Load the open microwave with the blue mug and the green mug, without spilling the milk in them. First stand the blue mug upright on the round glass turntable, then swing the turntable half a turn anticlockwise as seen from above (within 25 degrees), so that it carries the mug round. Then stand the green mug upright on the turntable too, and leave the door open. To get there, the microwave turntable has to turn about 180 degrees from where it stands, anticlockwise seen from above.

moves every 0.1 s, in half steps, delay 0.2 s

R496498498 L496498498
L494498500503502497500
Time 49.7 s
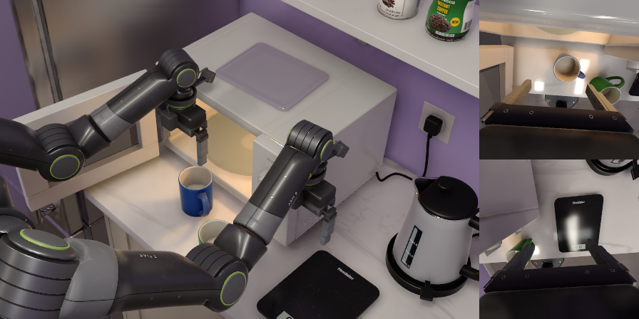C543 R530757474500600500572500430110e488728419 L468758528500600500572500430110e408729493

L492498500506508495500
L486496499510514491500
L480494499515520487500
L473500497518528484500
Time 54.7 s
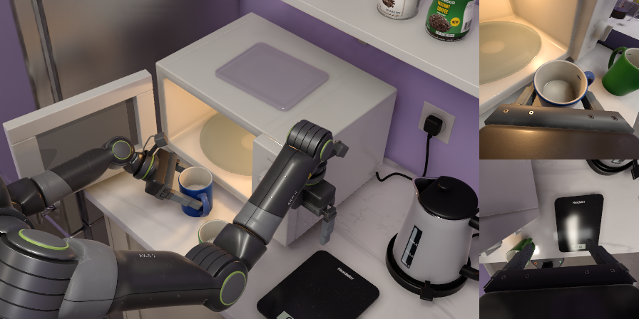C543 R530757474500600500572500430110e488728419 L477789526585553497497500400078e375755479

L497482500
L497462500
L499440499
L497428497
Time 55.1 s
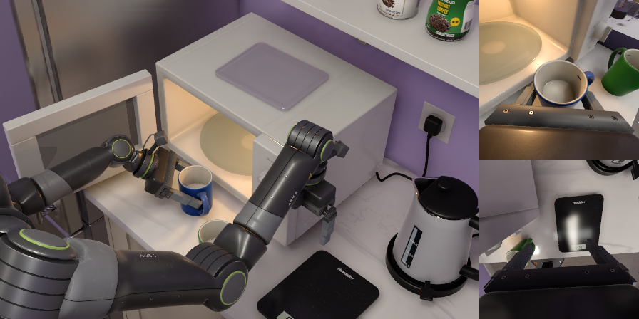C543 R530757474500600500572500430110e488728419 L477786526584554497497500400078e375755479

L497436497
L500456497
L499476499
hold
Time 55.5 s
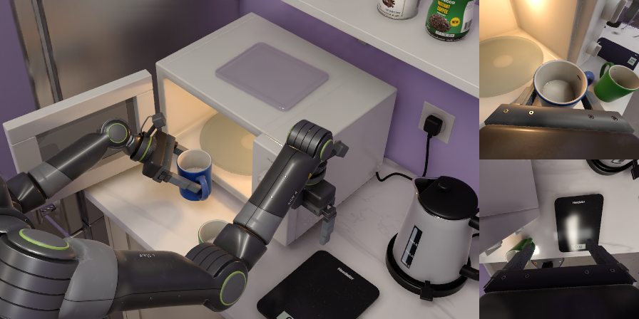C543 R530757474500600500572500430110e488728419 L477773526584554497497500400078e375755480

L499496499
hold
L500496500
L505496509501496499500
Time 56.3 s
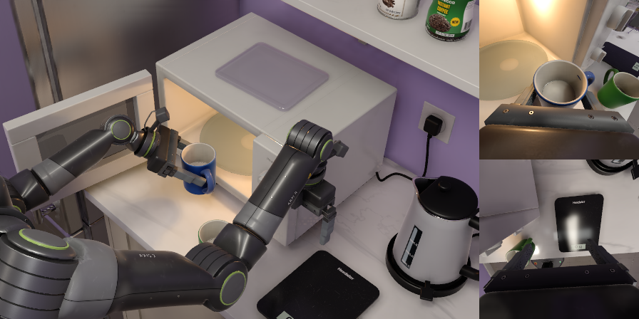C543 R530757474500600500572500430110e488728419 L482773533585553506507500400078e378753482

L537494553500474500500
L535492554500474500500
L534492553501474499500
L531496550501476499500
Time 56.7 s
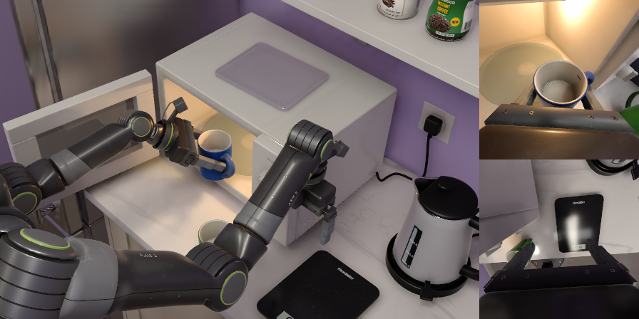C543 R530757474500600500572500430110e488728419 L490773544582553520524500403078e387747487

L529496544500478500500
L525496537500482500500
L521498529500486500500
L516500521500490500500
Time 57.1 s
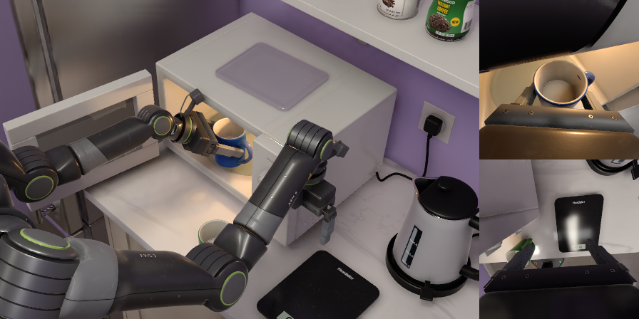C543 R530757474500600500572500430110e488728419 L497773555578553534540500408078e395740492

L513502515501494499500
L507506507
L501506501500498500500
L499506499
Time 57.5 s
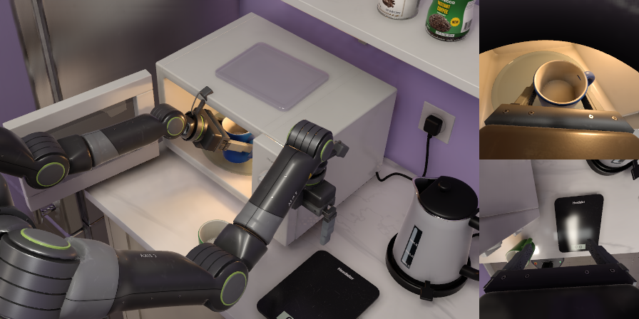C543 R530757474500600500572500430110e488728418 L501775559576553538544500410078e399735495

L497506497
hold
L495502497
hold
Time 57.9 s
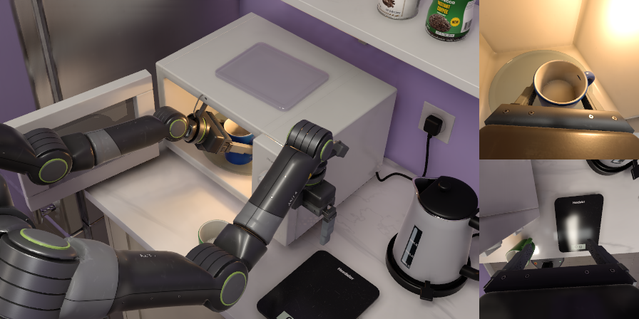C543 R530757474500600500572500430110e488728418 L502776559576553538545500411078e401734496

hold
L495504497500500500526
hold
hold
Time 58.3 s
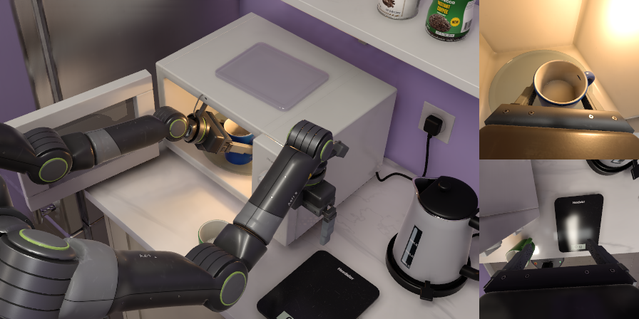C543 R530757474500600500572500430110e488728419 L502776559576553538545500411078e401734496

hold
hold
hold
hold
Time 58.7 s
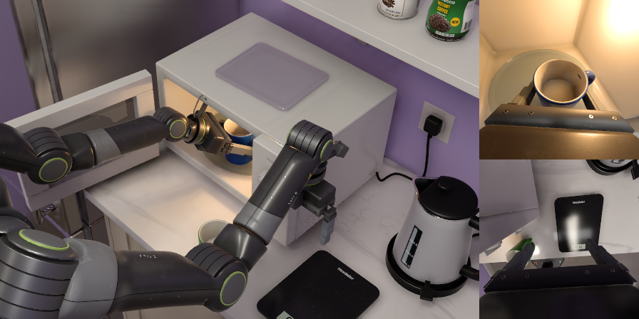C543 R530757474500600500572500430110e488728419 L502777559576553538545500411100e401734496

hold
L486494491
L473494484
L453496478500500500460
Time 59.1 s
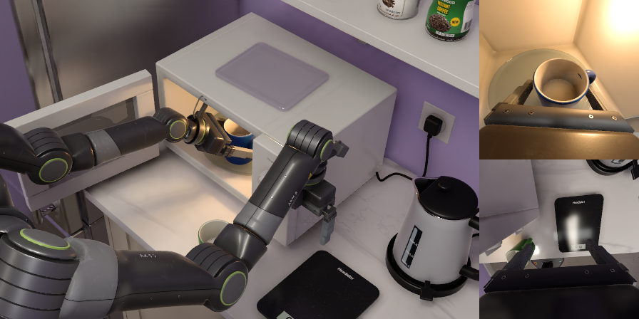C543 R530757474500600500572500430110e488728419 L501777559576553538545500411104e400735495

L436494471500500500460
L433496476500496500460
L444498491501492501500
L454504512500486503460
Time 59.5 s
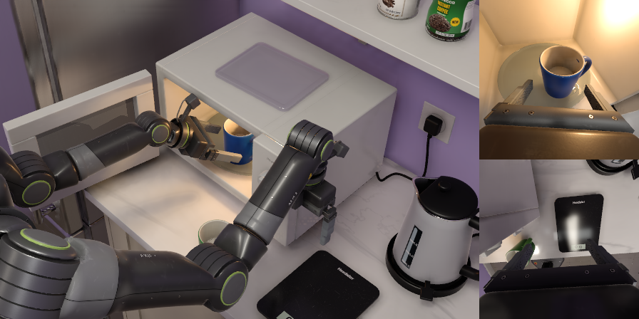C543 R530757474500600500572500430110e488728419 L489776554575553539546500411100e389746487

L457508530500478503460
L461512540500474506460
L462514545500472506460
L471514545498470504460
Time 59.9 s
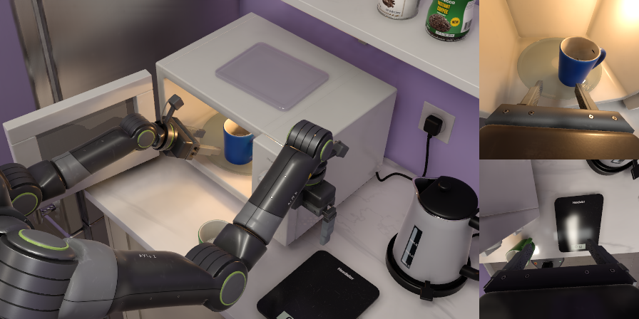C543 R530757474500600500572500430110e488728419 L480779559567556550559502419059e385749486

L482514540497470503460
L497510535497470503470
L505510533496472501500
L510508532497476500500
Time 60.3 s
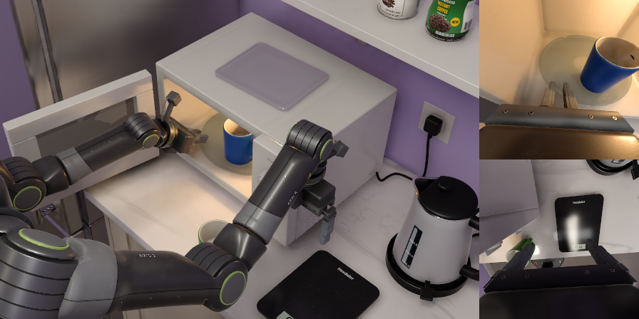C543 R530757474500600500572500430110e488728419 L476782569550559563577502437000e389746489

L512508532499480499500
L513508526499486499500
L509510522499492499500
L504512513
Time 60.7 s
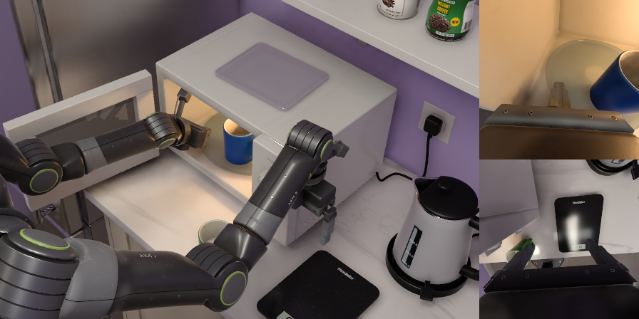C543 R530757474500600500572500430110e488728419 L479785576543559568585500447000e397737495

L498512504
L496508490500502500500
L494508473499508501500
L496510453499514501500
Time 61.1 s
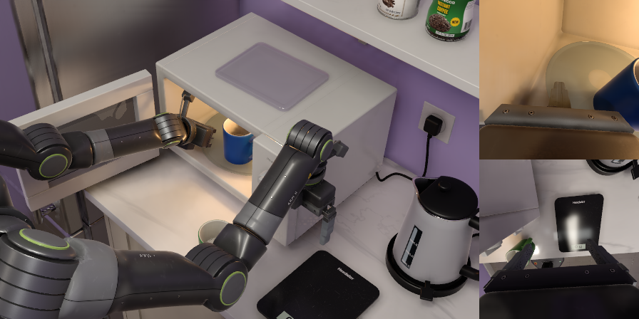C543 R530757474500600500572500431110e488728419 L480787578542559569585500448000e400733497

L502510434499522501500
L515510417497528503500
L531510408497532503500
L550510412499534501500
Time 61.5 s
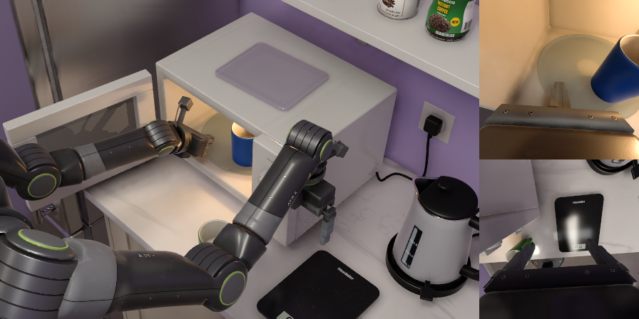C543 R530757474500600500572500430110e488728419 L482787565552559562576501435000e394743488

L564510421499536501500
L572510436497534503500
L572510454497530503500
L558510469497524503500
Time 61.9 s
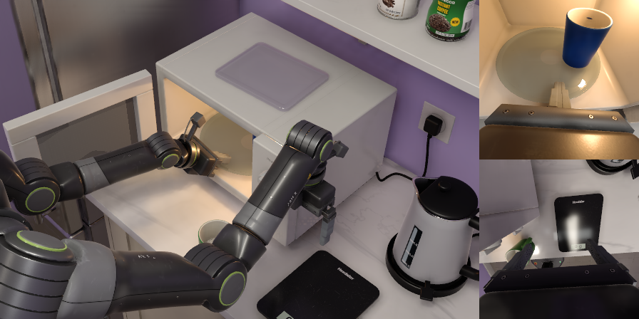C543 R530757473500600500572500430110e488727419 L496787549566558547558501418000e399741484

L536510481497516503500
L516502488497510503500
L497492494497504503500
L484482506499496501500
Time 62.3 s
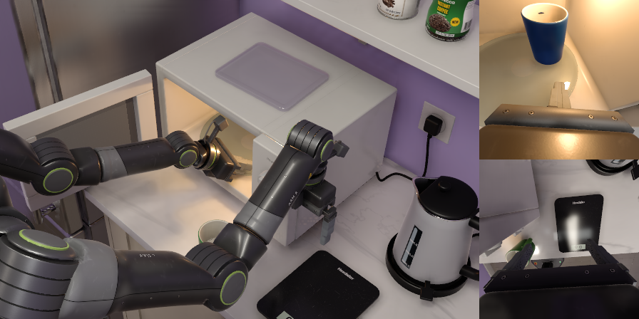C543 R530757474500600500572500431110e488728419 L506787546571559538547500412000e406733489

L473476524500486500500
L461482540500478500500
L449492557500472500500
L442496570500468500500
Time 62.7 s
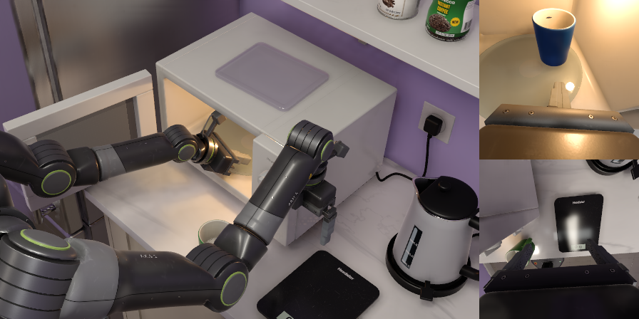C543 R530757474500600500572500430110e488728418 L500783553566560546557500418000e403736489

L441498572500466500500
L442498568501466499500
L446496559501470499500
L455496548500474500500
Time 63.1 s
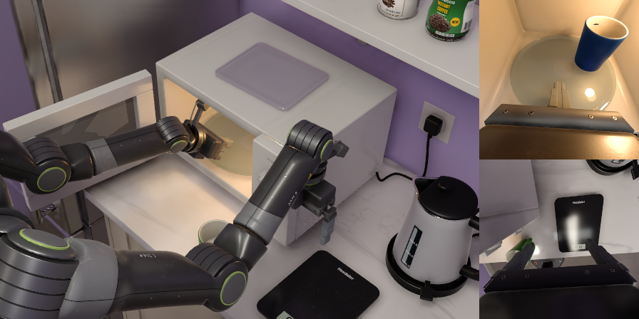C543 R530757474500600500572500430110e488728419 L488784569552559561576500435000e400736493

L462500539500480500500
L470506527500486500500
L478512517500490500500
L485512511500494500500
